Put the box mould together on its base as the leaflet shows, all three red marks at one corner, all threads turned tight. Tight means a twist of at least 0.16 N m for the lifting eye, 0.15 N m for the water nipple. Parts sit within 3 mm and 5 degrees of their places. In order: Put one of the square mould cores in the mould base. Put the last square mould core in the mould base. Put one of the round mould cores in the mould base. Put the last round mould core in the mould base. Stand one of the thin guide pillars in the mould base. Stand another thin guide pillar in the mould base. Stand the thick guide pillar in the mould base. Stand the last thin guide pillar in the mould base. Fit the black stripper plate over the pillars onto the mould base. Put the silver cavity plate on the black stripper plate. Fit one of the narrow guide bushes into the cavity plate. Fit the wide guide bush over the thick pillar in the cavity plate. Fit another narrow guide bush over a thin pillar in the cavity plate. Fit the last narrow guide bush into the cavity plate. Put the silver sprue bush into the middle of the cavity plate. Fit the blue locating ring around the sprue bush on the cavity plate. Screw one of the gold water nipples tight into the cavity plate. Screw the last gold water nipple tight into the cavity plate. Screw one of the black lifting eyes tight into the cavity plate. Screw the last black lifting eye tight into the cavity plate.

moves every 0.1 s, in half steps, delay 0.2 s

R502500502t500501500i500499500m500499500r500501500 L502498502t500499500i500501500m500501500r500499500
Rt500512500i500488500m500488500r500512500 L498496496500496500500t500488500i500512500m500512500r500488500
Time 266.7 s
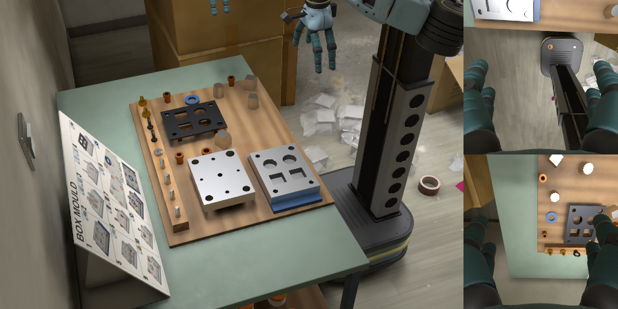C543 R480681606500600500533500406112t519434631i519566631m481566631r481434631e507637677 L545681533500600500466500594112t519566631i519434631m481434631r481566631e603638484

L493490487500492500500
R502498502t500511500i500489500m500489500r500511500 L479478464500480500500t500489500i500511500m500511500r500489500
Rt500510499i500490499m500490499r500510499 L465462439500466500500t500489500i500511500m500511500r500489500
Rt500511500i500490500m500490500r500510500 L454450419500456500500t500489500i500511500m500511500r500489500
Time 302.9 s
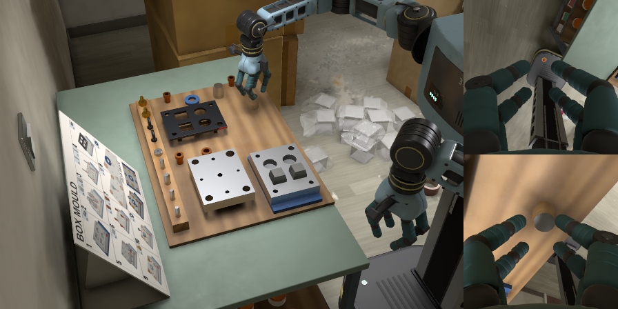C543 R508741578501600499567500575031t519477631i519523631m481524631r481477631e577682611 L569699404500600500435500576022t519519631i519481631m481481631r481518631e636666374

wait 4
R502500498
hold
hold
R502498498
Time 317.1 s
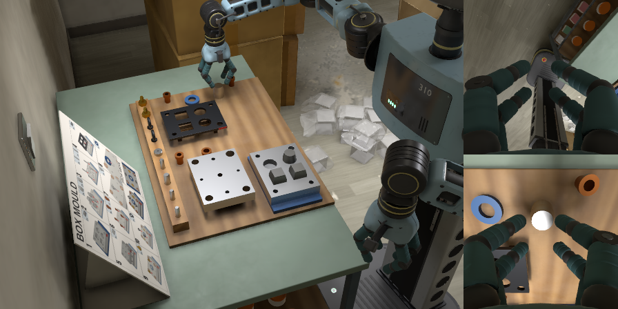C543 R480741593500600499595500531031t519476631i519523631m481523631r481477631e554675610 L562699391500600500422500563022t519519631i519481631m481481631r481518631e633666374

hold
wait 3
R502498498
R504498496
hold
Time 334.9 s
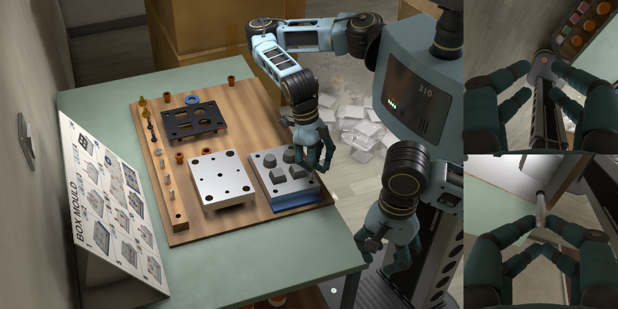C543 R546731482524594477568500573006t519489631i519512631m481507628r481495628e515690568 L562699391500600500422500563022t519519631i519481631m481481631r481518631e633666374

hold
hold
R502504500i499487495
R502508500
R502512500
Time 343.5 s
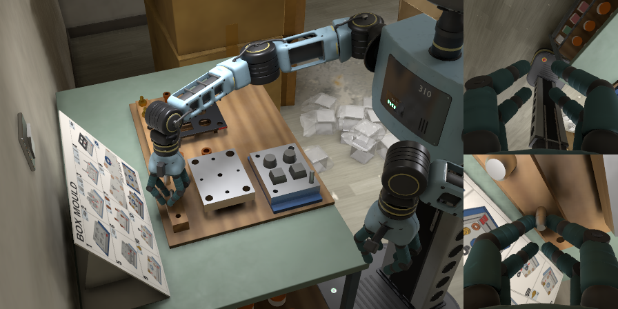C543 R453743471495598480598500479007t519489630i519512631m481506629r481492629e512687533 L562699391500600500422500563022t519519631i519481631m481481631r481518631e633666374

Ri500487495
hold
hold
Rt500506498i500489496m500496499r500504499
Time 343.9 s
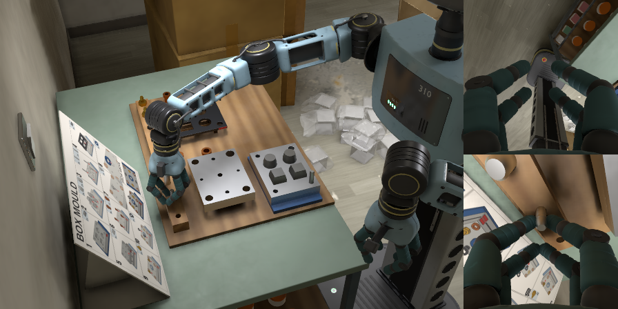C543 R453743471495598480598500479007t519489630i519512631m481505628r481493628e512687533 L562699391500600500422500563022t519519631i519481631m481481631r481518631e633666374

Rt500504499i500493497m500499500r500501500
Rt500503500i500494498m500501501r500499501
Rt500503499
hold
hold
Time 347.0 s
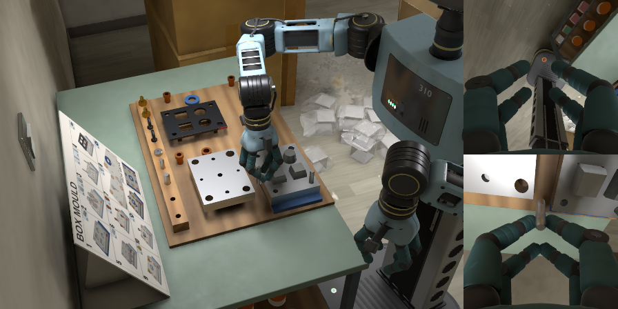C543 R515728473508598481589502546006t519489631i519511631m481505629r481493629e512686559 L562699391500600500422500563022t519519631i519481631m481481631r481518631e633666374

R530520504
R514510503500494498500t500507498i500489496m500496498r500504499
Rt500504499i500493498m500500499r500501500
Rt500503499i500495498m500501500r500499500
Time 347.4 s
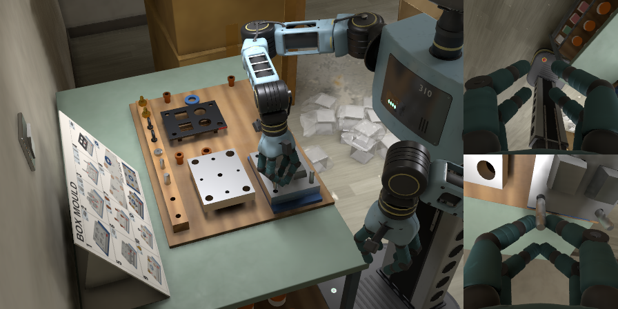C543 R522732473511598483585500553006t519489631i519511631m481505629r481493629e513687559 L562699391500600500422500563022t519519631i519481631m481481631r481518631e633666374

R502498502i500494498
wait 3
R500500500
hold
hold
R500498502
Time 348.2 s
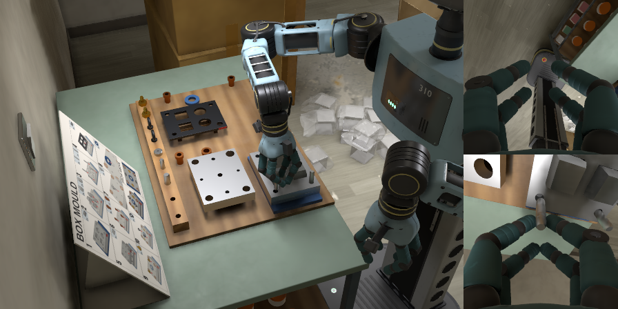C543 R522732473511598482584500554008t519488631i519512631m481506629r481491629e513688559 L562699391500600500422500563022t519519631i519481631m481481631r481518631e633666374

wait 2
R500502502502500502500
R500506500
R500510500
R502510500
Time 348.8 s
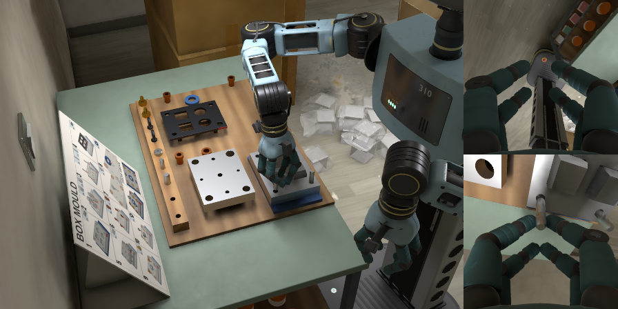C543 R522732473511598483584500554008t519488631i519512631m481506629r481491629e512688559 L562699391500600500422500563022t519519631i519481631m481481631r481518631e633666374

R502510502
R502508502
R502506504
hold
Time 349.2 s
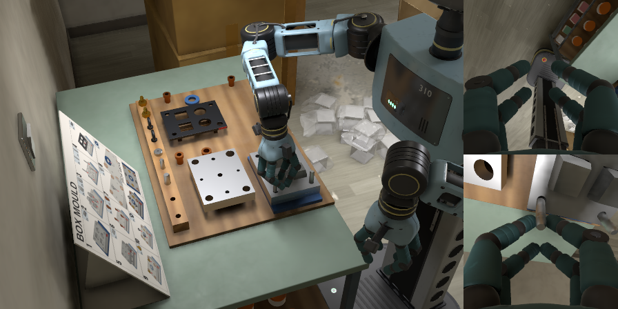C543 R522734473511598483584500554008t519488631i519512631m481506629r481491629e512688558 L562699391500600500422500563022t519519631i519481631m481481631r481518631e633666374

hold
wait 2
R502504502
R502508502
R502512502
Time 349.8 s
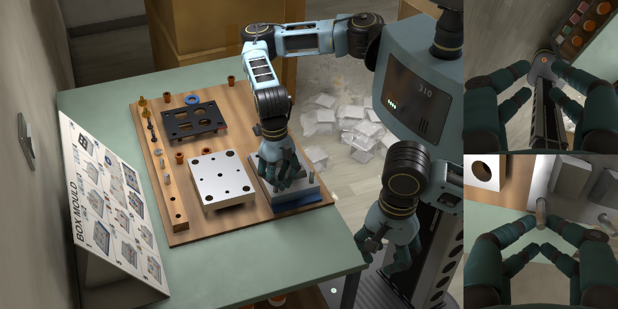C543 R522735473511598483584500554008t519488631i519512631m481506629r481491629e513689559 L562699391500600500422500563022t519519631i519481631m481481631r481518631e633666374

R500514502
R500514502
R500514502t500503499i500495498
Rt500501500i500498500
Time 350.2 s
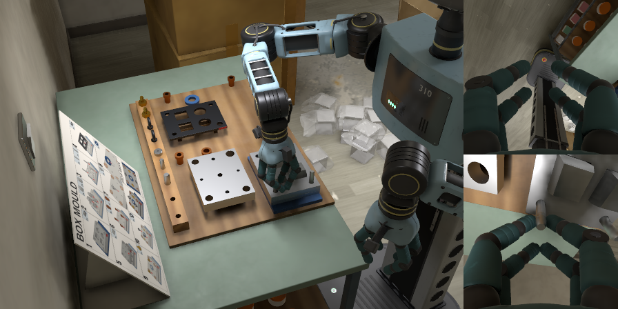C543 R522737473511598483584500554008t519488631i519512631m481506629r481491629e513689559 L562699391500600500422500563022t519519631i519481631m481481631r481518631e633666374

Rt500499500i500501500m500501500r500499500
Rt500497500i500503500m500504500r500496500
R502500502t500495499i500505499m500506500r500494500
Rt500494499i500505499m500508501r500494501
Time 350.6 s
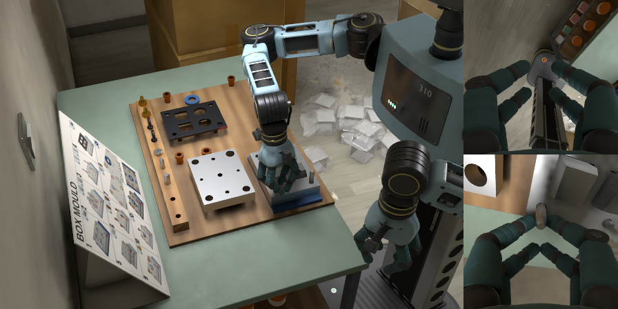C543 R522738473511598483584500554011t519487631i519514632m481507629r481490629e513690559 L562699391500600500422500563022t519519631i519481631m481481631r481518631e633666374

Rt500496500m500508502r500495502
Ri500502500r500496502
Rm500504501
hold
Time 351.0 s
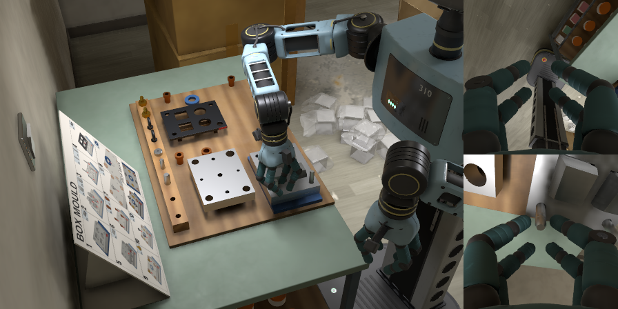C543 R522738473511598483584500554020t519482631i519518631m481515630r481484630e513690559 L562699391500600500422500563022t519519631i519481631m481481631r481518631e633666374

hold
R502486502r500499500
R500472502
R494452502500502500500
R484438503500504498500t500497500i500503500m500504500r500496500
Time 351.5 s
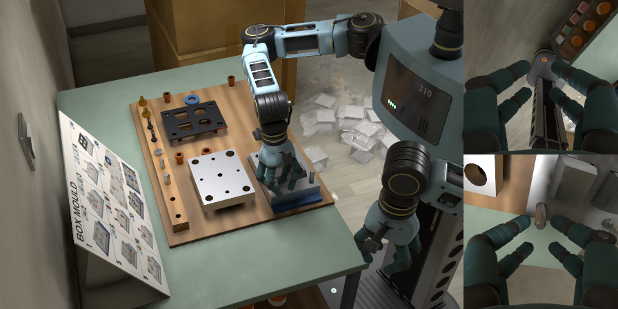C543 R522737473510598483584500554021t519482631i519519631m481517631r481483631e513689559 L562699391500600500422500563022t519519631i519481631m481481631r481518631e633666374

R462438507498508498500
R439448511498512498500
R405468517496520498500
R379486523494524496500
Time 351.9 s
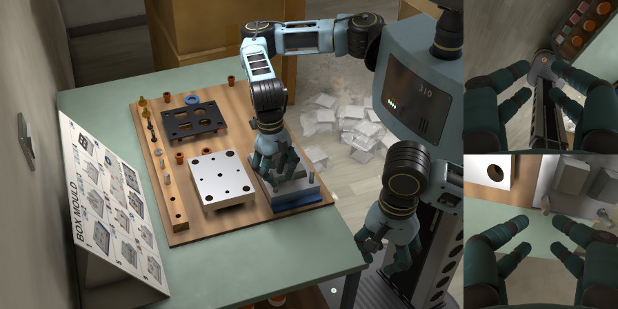C543 R517728474511598482586500550026t519479631i519521631m481521631r481479631e512686559 L562699391500600500422500563022t519519631i519481631m481481631r481518631e633666374

R360498527492530497500
R350506530492532497500
R344510530490532499500
R344512530490532501500
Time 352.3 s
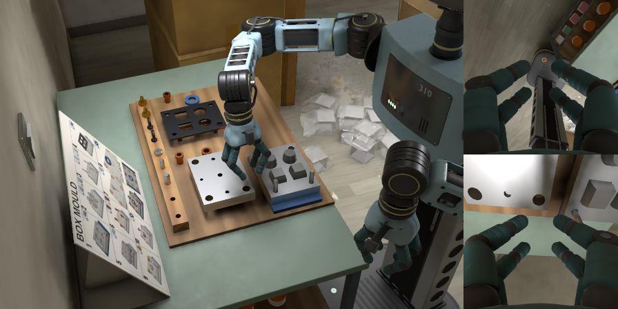C543 R496726477511597477593499537027t519479631i519521631m481521631r481479631e513685562 L562699391500600500422500563022t519519631i519481631m481481631r481518631e633666374

R344512530490534501500
R346512530492534501500
R356518527492532503500
R371524524492528503500
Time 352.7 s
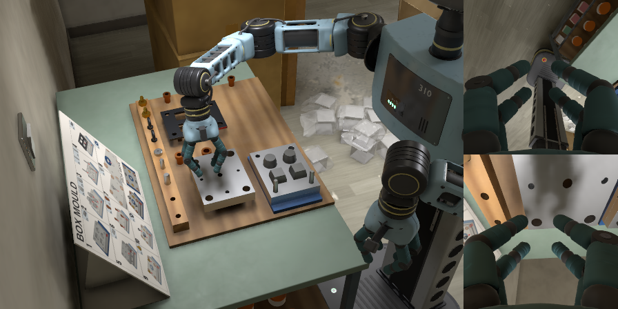C543 R470728481508595470598498520027t519479631i519521631m481521631r481479631e512686558 L562699391500600500422500563022t519519631i519481631m481481631r481518631e633666374

R399524520494522504500
R427522516496516504500
R459514511498510504500
hold
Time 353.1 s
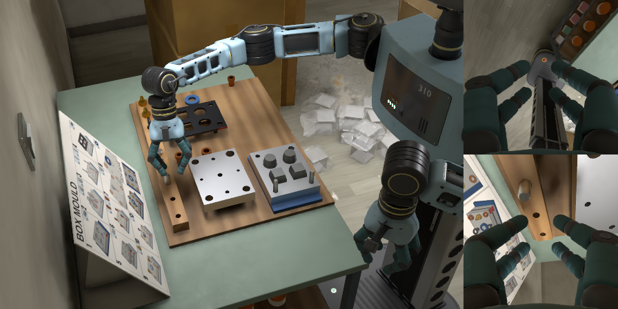C543 R452732484504594466600499507027t519479631i519521631m481521631r481479631e511685549 L562699391500600500422500563022t519519631i519481631m481481631r481518631e633666374

hold
hold
hold
R502514502
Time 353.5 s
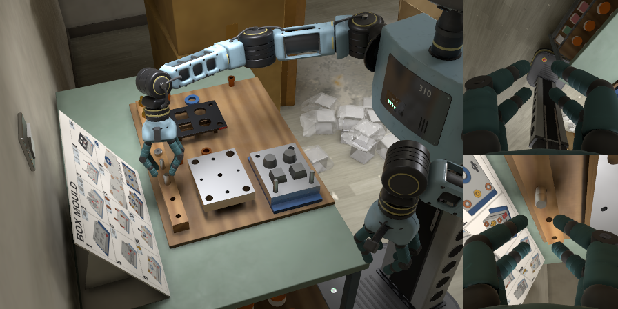C543 R449733485502594466600500505027t519479631i519521631m481521631r481479631e511685548 L562699391500600500422500563022t519519631i519481631m481481631r481518631e633666374

R502528502
R502542502
R502546502
R504542502
R504532502
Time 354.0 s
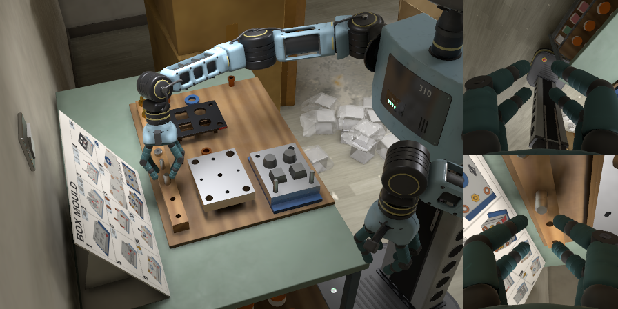C543 R449737485502594466600500505027t519479631i519521631m481521631r481479631e511688548 L562699391500600500422500563022t519519631i519481631m481481631r481518631e633666374

hold
R502508502
hold
Rt500506500i500494500m500495500r500506500
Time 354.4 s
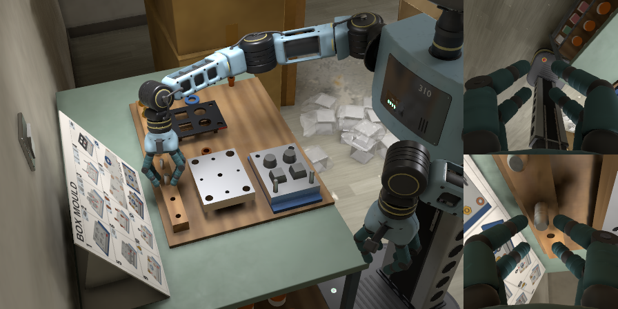C543 R449742485502594466600500505027t519479631i519521631m481521631r481479631e512689548 L562699391500600500422500563022t519519631i519481631m481481631r481518631e633666374

Rt500502500i500498500m500499500r500502500
Rt500504498i500493498m500493498r500507498
Rt500505500i500495500m500496500r500505500
Rt500504500
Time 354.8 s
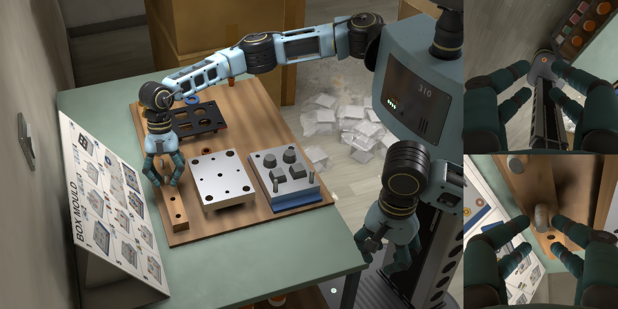C543 R449743485502594466600500505020t519482631i519518631m481519631r481482631e512690548 L562699391500600500422500563022t519519631i519481631m481481631r481518631e633666374

Ri500497501m500498501r500503501
Rt500499501i500501501m500497501r500504501
Rt500499500m500496500r500503500
Rt500502499i500497499m500499499r500502499
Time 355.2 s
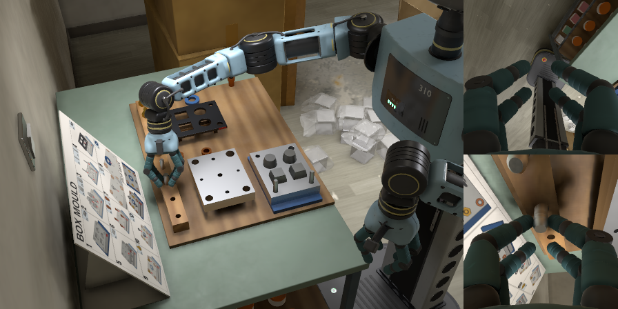C543 R449742485502594466600500505014t519485631i519515631m481515631r481486631e512689548 L562699391500600500422500563022t519519631i519481631m481481631r481518631e633666374

Rt500506498i500490497m500494498r500507497
Rt500509497i500485495m500490496r500511495
Rt500509497i500485494m500489496r500511495
hold
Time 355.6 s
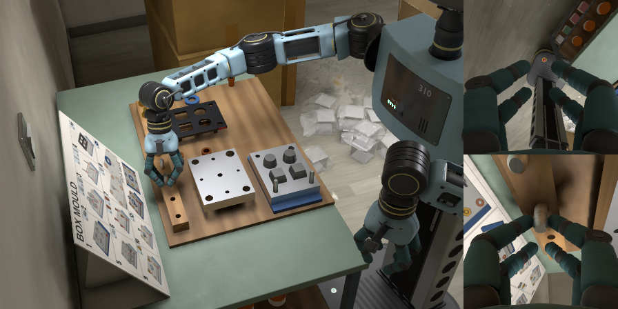C543 R449743485502594466600500505012t519486631i519514631m481511630r481491630e512690548 L562699391500600500422500563022t519519631i519481631m481481631r481518631e633666374

hold
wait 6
R504498502
hold
hold
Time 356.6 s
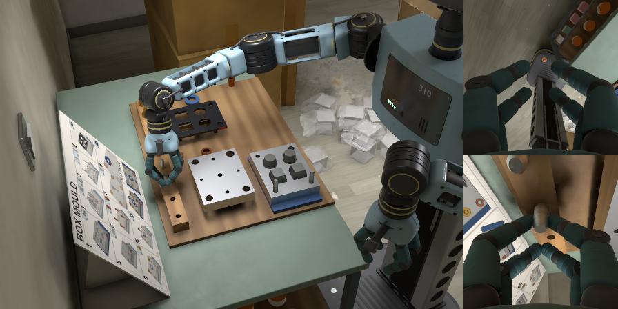C543 R449743485502594466600500505011t519487630i519513631m481507629r481495628e512690548 L562699391500600500422500563022t519519631i519481631m481481631r481518631e633666374

hold
R504484502
R504466502
R504444502
R506430504
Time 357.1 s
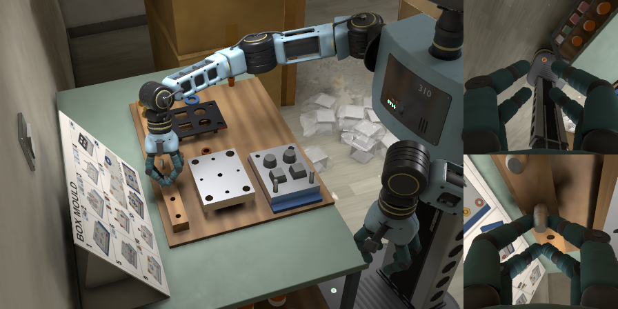C543 R449742485502594466600500505011t519487630i519513631m481507629r481495628e512689548 L562699391500600500422500563022t519519631i519481631m481481631r481518631e633666374

R517428509500496500500
R535432513500488500500
R562450521500478500500
R589464529500470500500
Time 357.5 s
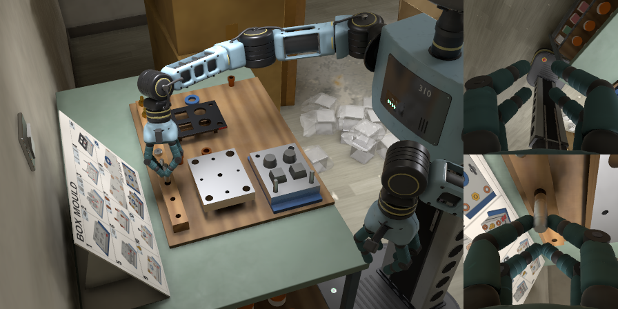C543 R451731486502594466600500506011t519487630i519513631m481507629r481495628e511685551 L562699391500600500422500563022t519519631i519481631m481481631r481518631e633666374

R617482539500460498500
R636494548500454498500e528502602
R648502551500450498500
R653504552500448498500
